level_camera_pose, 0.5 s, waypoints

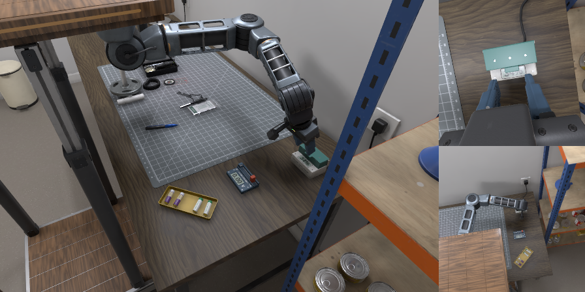R 273 601 659, 35 92 19, 48 0 -88, 41. Camera 717, 0 67 74, 100 0 0
R568650415535592519548500412041

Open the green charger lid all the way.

R571662416
